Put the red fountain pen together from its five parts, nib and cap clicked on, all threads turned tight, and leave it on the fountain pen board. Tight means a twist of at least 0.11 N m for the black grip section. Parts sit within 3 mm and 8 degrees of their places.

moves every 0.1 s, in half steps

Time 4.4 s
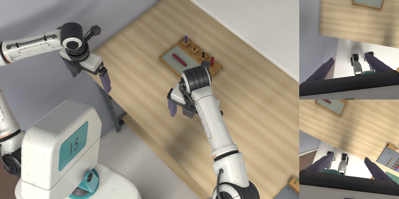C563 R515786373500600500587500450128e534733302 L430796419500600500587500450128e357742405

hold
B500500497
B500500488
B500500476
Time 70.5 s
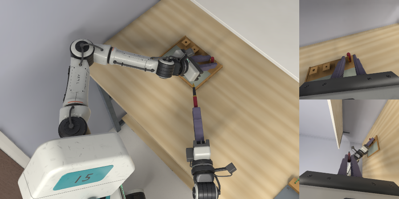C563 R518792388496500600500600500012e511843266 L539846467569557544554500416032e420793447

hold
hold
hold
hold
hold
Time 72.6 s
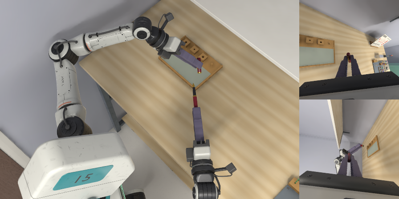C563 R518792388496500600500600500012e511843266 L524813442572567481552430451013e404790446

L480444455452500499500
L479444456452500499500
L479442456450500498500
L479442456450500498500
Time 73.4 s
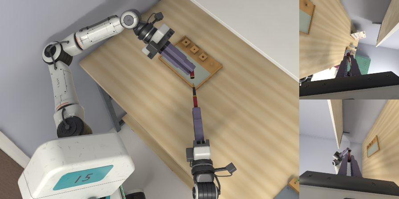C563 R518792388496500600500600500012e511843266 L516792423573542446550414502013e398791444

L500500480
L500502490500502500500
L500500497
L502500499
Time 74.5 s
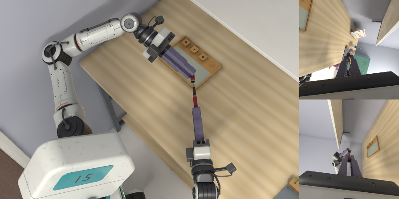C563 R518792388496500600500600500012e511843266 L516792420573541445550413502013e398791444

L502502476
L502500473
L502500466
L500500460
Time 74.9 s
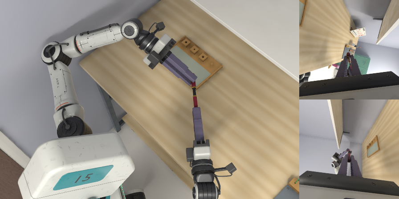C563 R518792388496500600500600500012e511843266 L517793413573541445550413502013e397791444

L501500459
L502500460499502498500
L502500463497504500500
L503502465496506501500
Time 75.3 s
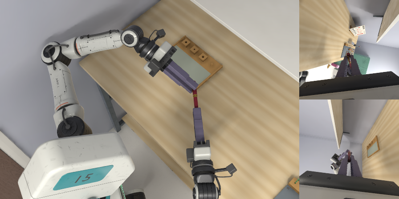C563 R518792387496500600500600500012e511843265 L517792406573540445549413503013e397791444

R498502504500500500500 L500504457496510501500
L500504454496512501500
L500504457
L498504461
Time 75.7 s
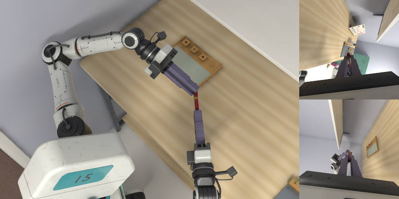C563 R518792385497500600500600500012e511843264 L518792404573539444549413503013e398790444

hold
hold
L495504481498508501500
L494502499500504503500
L497502512501500502500
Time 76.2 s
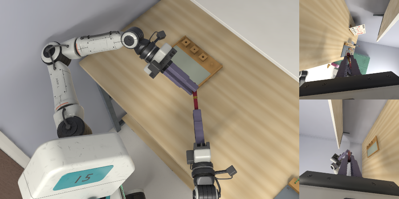C563 R518792386496500600500600500012e511843264 L517792405573540445550413503013e397790444

L497500520503498500500
L497500515
L500500510
L500500507500498500500
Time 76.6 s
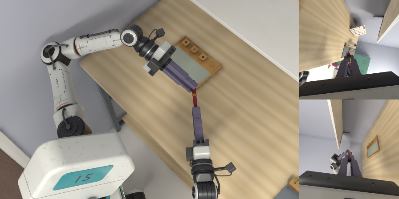C563 R517792388496500600500600500012e511843266 L517793407573541446550413502013e397790444

hold
R502498496500500500518
hold
hold
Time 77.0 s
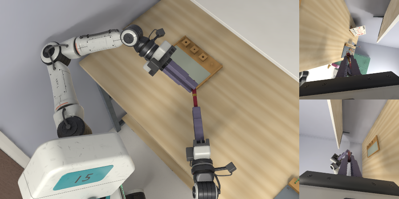C563 R518792388496500600500600500012e511843266 L517793407573541446550413503013e397790444

hold
hold
hold
R500500497 L500498503
R499500483 L499500518
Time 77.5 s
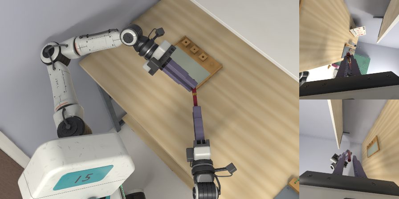C563 R518792388496500600500600500030e511843265 L517793408574541446550413502013e397790444

R499502466 L498504537500498503500
R501502452 L497522552494490512500
R503500445 L495540562488482524500
R502500453 L491554570484476532500
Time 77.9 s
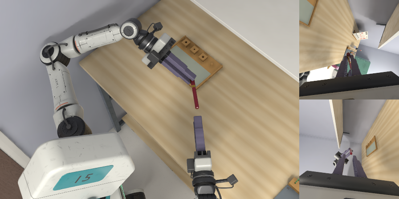C563 R518792377496500600500600500030e511845257 L516797419573545449557419510013e396791444

R500500464 L488562577484472535500
R500498480 L488564580484472535500
L490562578484472535500
L488564577482472536500
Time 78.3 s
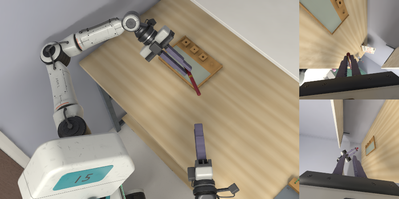C563 R518792372496500600500600500030e511845253 L514809434570556457570436531013e397790444

L487562578482472536500
L487562578484472535500
L487562575485472537500
L487562575484472535500
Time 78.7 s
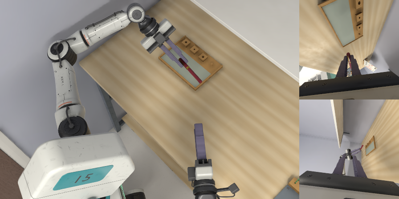C563 R518792373496500600500600500030e511845253 L510823451562569462575462554013e404791446

L485562577484472535500
L486560574484472535500
L488558567487474533500
L490558550491482524500e548500504
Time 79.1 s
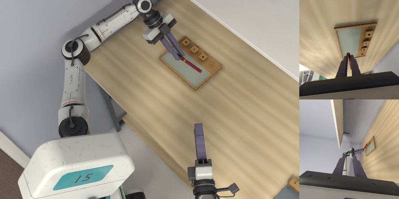C563 R518792373496500600500600500030e511845253 L507837468549579463568491572013e416792447

L493556530494488515500
L498544514
L501534504
R500500500 L500520500
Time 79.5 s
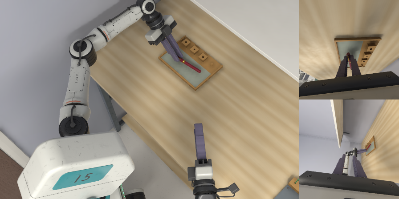C563 R518792373496500600500600500030e510845252 L506849473544582464563500578013e420793447

L500508500
L500502500
hold
hold
L500500500
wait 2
L500506500501500502500
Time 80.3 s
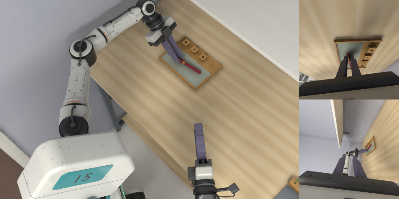C563 R518792373496500600500600500030e510845252 L506850473545582464563500578013e420793447

L498510501
L498508501
hold
L500500500
hold
L500500500500500500514
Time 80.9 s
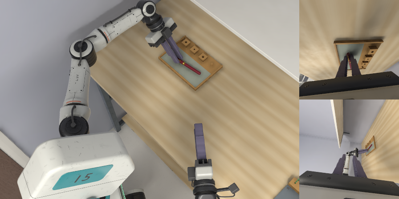C563 R518792373496500600500600500030e510845252 L506851474544582464563500578013e420794447

hold
hold
hold
L500498500
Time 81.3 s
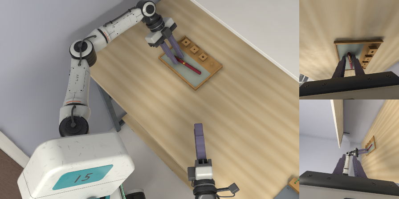C563 R518792373496500600500600500030e510845252 L506851474544582464563500578027e420794447

L494486505
L484472509
R500500500 L477464503505500496500
L473462491510500490500
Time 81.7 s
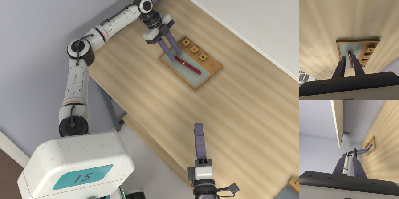C563 R518792373496500600500600500030e510845252 L503847475544582465563499578027e417792447

L467460473515500481500
L463462455522500476500e373492476
L463464448522500476500e380498465
L467464450519502475500e398500462
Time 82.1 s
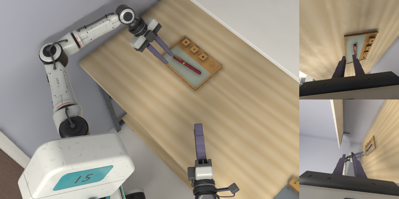C563 R518792373496500600500600500030e511845253 L495838466558579478561476576027e392791442

L475470461515502481500e423498465
L483482475510500487500e455500477
L492492486
L496498495500502497500
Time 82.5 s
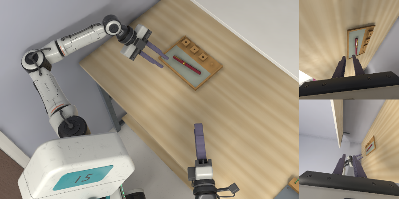C563 R518792373496500600500600500030e511845253 L491833460566574485558463573027e380790436

hold
hold
hold
hold
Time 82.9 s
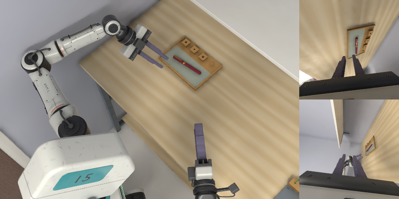C563 R518792373496500600500600500030e511845253 L491833460566573485558463572027e380791436

hold
hold
hold
hold
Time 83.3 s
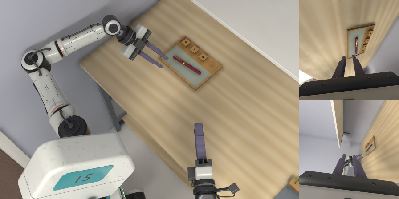C563 R518792373496500600500600500030e511845253 L491833460566573485558463572027e380791436

hold
hold
hold
hold
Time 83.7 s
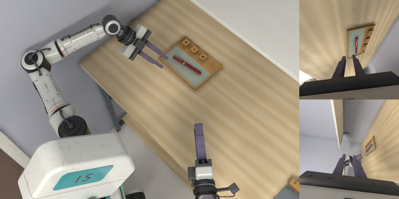C563 R518792373496500600500600500030e511845253 L491833460566573485558463572027e380791436

done
